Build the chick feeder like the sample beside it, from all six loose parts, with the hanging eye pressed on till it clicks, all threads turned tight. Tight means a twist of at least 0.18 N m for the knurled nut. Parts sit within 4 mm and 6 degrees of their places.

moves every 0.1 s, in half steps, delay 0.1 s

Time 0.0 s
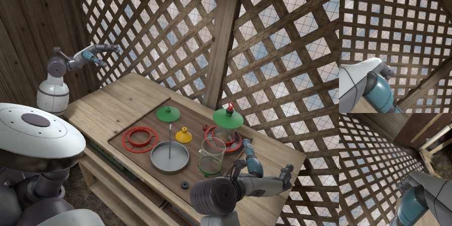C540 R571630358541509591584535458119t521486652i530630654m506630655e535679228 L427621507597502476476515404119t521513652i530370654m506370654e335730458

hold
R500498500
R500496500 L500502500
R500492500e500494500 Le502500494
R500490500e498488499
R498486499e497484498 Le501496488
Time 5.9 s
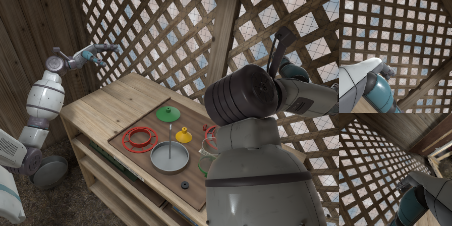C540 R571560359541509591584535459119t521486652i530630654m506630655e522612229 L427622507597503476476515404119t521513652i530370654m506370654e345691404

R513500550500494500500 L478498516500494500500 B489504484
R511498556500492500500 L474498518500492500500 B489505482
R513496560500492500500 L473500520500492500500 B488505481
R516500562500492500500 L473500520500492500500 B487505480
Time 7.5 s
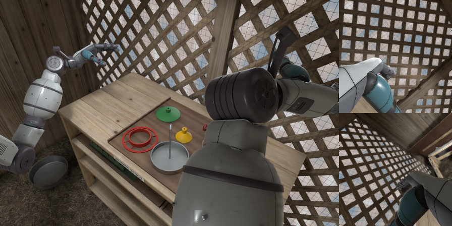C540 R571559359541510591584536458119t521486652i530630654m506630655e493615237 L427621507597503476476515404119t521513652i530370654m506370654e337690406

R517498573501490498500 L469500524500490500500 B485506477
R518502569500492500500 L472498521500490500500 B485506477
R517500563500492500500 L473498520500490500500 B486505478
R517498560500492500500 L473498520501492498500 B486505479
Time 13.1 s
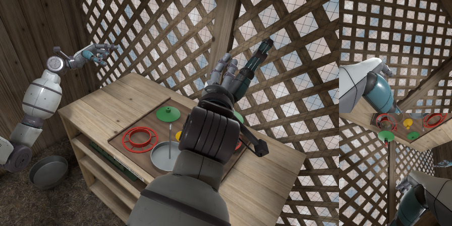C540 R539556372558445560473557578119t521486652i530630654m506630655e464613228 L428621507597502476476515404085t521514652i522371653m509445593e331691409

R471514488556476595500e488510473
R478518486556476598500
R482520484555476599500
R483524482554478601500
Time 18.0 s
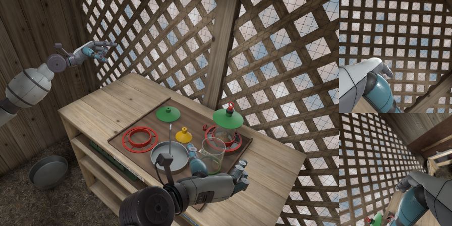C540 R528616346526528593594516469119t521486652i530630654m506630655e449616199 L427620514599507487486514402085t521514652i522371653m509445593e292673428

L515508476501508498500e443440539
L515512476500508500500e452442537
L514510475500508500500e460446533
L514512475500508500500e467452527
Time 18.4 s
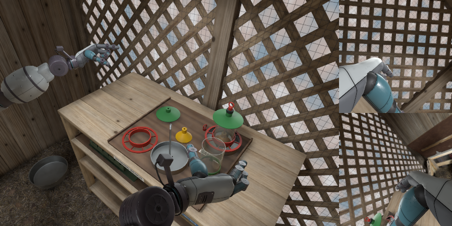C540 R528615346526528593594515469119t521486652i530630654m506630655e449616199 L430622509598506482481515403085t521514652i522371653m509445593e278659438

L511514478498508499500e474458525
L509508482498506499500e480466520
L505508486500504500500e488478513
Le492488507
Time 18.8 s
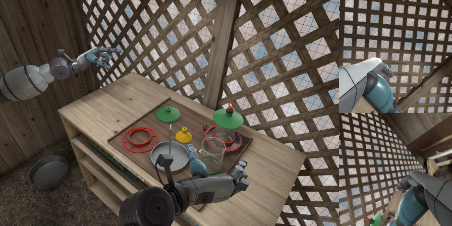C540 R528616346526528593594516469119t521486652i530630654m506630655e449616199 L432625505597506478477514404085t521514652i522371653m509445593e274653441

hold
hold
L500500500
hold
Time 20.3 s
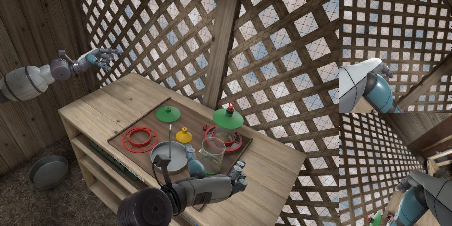C540 R525618345526528592594515469119t521486652i530630654m506630655e448617199 L434626503597507477477514404081t522512652i522376654m509445593e274653441

R428556479489490494500 L564546448500496513500t500490500i500512500
R421562475485488494500 L572552441500494517500t500490500i500510500
R418568476482488494500e461506455 L573554440498494519500t500489500i500510500
R418562476483486492500e463502457 L575552441500494520500t500489500i500511500
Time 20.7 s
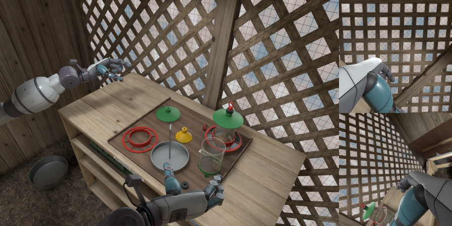C540 R510630341521536591596509474119t521486652i530630654m506630655e442619191 L447637492597517480478511403060t522500653i522393654m509445593e289669433

R421560478485486494500e465502461 L575554441499494522500t500489500i500511500
R427562480488488496500e465506466 L575556441499494524500t500489500i500505500
R435550483490490497500 L576552439499494524500t500489500i500505500
R446542485491494498500 L575552441499494524500t500501500i499500500
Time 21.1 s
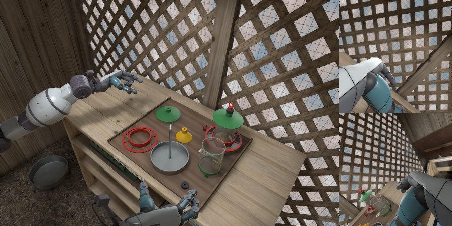C540 R493643336515545588598501482119t521486652i530630654m506630655e433621182 L465650479593533484481507402039t522484653i522404654m509445593e312683422

R460534487494496498500 L575556441499494524500t500492500i501511499m500500498
R476520495 L575554441500494523500t499500500i500501500m500500499
L577554441500494523500t500495500i500501500
L577556441498494523500t500496500i500501500e587514465
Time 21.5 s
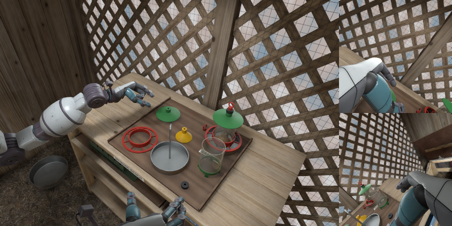C540 R487648334515547587599500484119t521486652i530630654m506630655e429622180 L478660468588546487484504401034t521481653i522409654m509445592e326688415

L578554443499494522500t501482497i502517497m500500498
L575556447500496520500t500499500i500499500m500500501
L574556448500496517500t500498500i500498501m500500501
L570552457499496514500t499507501i498489501
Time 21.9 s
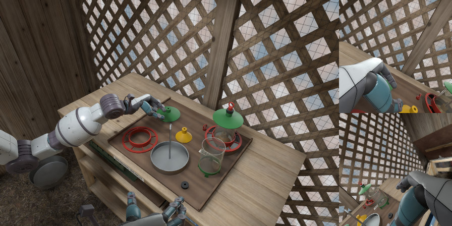C540 R487648334514547587599500484119t521486652i530630654m506630655e429622180 L496674455580559490487501401025t522474653i522411654m509445593e347691405

L563548470500496513500i499495501e562498477
L552542481500498510500t500503500i499497500e547496488
L540534490e534496491
L522518497e519496492
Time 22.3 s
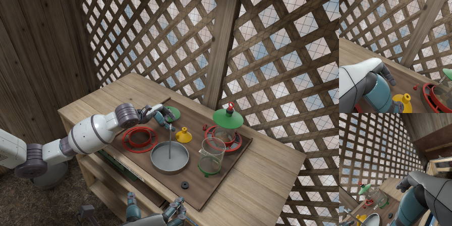C540 R488648334514547587599500484119t521486652i530630654m506630655e430623180 L507683450576565491489499401031t521477653i522407655m509445593e357690401

Le507498498
hold
hold
L516508499500498500500
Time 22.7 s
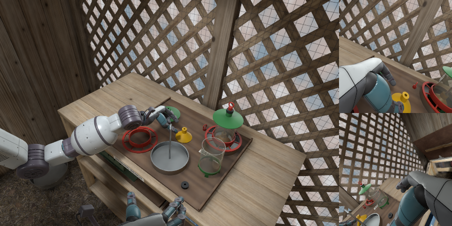C540 R487648334514547587599500484119t521486652i530630654m506630655e429622180 L508683450576565491489499401031t521477653i522407654m509445593e358690401

L530516497
L536526495
L535526497
L530522497
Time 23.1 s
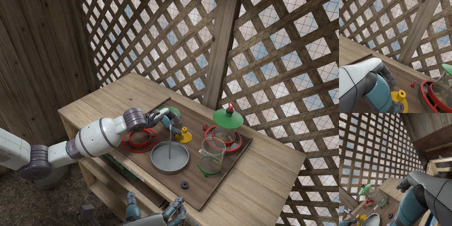C540 R488648334514547587599500484119t521486652i530630654m506630655e429622180 L514687449576565492490499401031t521477653i522407654m509445593e362689399

L521518498
L513512500e507498500
Le503498502
hold
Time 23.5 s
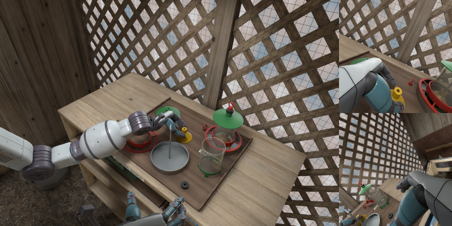C540 R487648334514547587599500484119t521486652i530630654m506630655e429622180 L518690449576565492490500401031t521477653i522407654m509445593e366689398

hold
Lt500496500i500503500
Lt500495500i500504500
Lt500495500i500504500
Lt500496500i501504500
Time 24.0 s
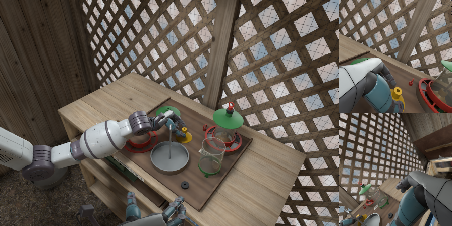C540 R487648334514547587599500484119t521486652i530630654m506630655e429622180 L518690449576565492490500401026t521474653i522410655m509445593e366689398

Lt500497500i501504500
Lt500497500i501504500
Lt500497500i500504500
Lt500497500i500504500
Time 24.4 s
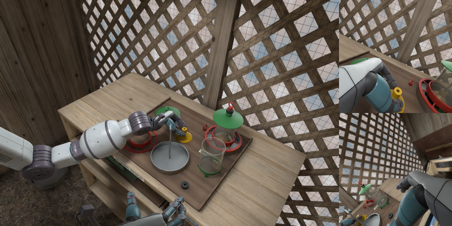C540 R487648334514547587599500484119t521486652i530630654m506630655e429622180 L518690449576565492490499401020t522470653i523414655m509445593e366689398

Lt500497500i500504500
Lt499497500i500504500
Lt499496500i500504500
Lt500496500i501504500
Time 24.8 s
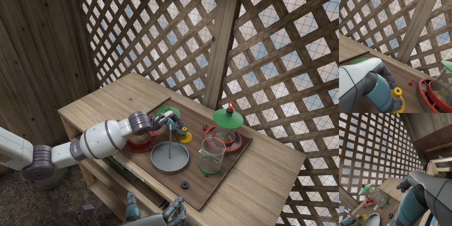C540 R487648334514547587599500484119t521486652i530630654m506630655e429622180 L518690449576565492490499401015t522467653i523418655m509445593e366689398

Lt500496500i500504500
Lt500496500i500504500
Lt501500500i500501500
Lt501494498i501506498m500500498
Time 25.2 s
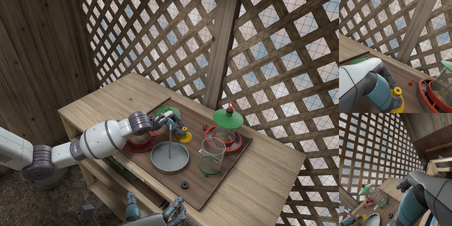C540 R487648334514547587599500484119t521486652i530630654m506630655e429622180 L518690449576565492490499401009t521463653i523422655m509445593e366689398

Lt501488496i502512496m500501496
Lt502483495i503516495
L500488500m500500496
L500466500t502485496m500500496
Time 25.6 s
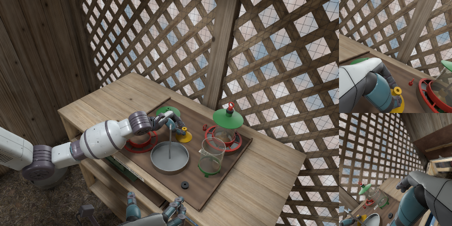C540 R487648334514547587599500484119t521486652i530630654m506630655e429622180 L518690449576565492490499401006t521461652i524424654m509446589e366689398

L496438495m500500496e510494513
L492414487500502500500m500500496e512490517
L487402478500504500500m500500496e512490517
L483392470500506500500
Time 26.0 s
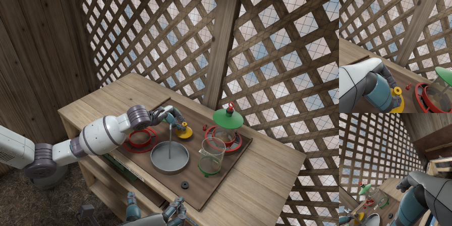C540 R487648334514547587599500484119t521486652i530630654m506630655e429622180 L517677448576565491489500401006t520461652i524424654m509446584e368687401

L478396463500508500500m500500496
L477394460500508500500
L477394460500508500500e525484516
L479392459499508502500t504485496m500498499e533480520
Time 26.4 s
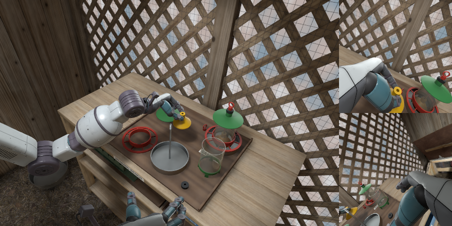C540 R487648334514547587599500484119t521486652i530630654m506630655e429622180 L513657441576564489485500401006t520461652i524424654m509446580e371686402

L477394458499508502500e538478516
L475398454500508500500e538480509
L471412443500508500500e533484500
L465432431499508502500e524492491
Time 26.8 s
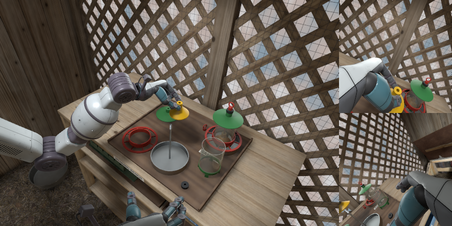C540 R487648334514547587599500484119t521486652i530630654m506630655e429622180 L507633431575564484480500402007t521461652i524424654m509444579e379681404

L464462428499506502500e509504482
L467498435500504500500e485514486
L476524452500504500500e467516500
R500498500 L486538472e462516504
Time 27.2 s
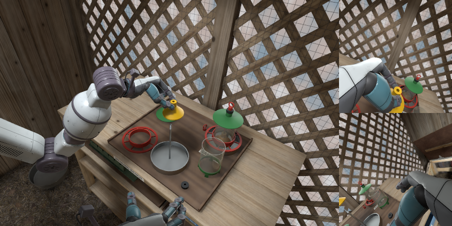C540 R487649334514547587599500484119t521486652i530630654m506630655e429623180 L500628417574564482477500403007t521461652i524424654m509444579e377683402

L496532489
hold
hold
hold
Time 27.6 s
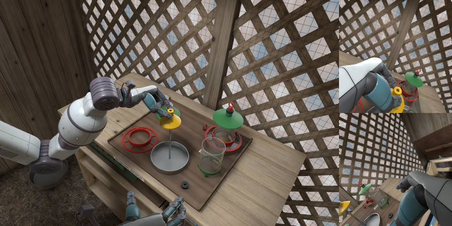C540 R487648334514547587599500484119t521486652i530630654m506630655e429623180 L499633415574564481476500403007t521461652i524424654m509444579e374685402

hold
L500502500499500502500
L501502498498500503500
L501504498498500503500
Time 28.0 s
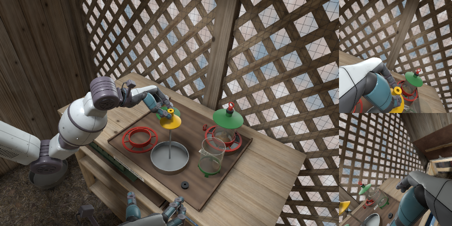C540 R487648334514547587599500484119t521486652i530630654m506630655e429622180 L499633415574565481476499403007t521461652i524424654m509444579e374685402

L501506498
L500510500
L498512499
L500512500
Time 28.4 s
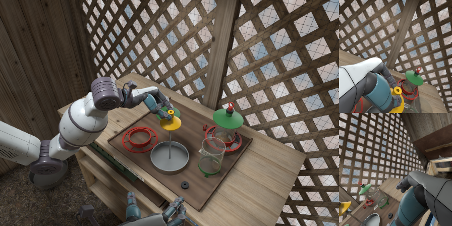C540 R487648334514547587599500484119t521486652i530630654m506630655e429622180 L499635414573565480476498403007t521461652i524424654m509444579e373685401

L500512500
L500512500t505485496
L500512500
L500512500
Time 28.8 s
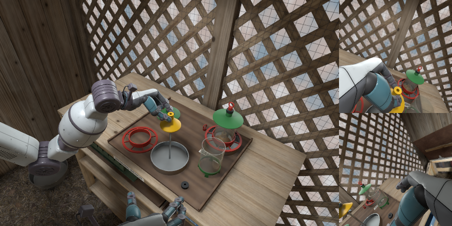C540 R487648334514547587599500484119t521486652i530630654m506630655e429622180 L499637414573565480475498403007t522461652i524424654m509444579e372686401

L500512500
hold
L500504500
hold
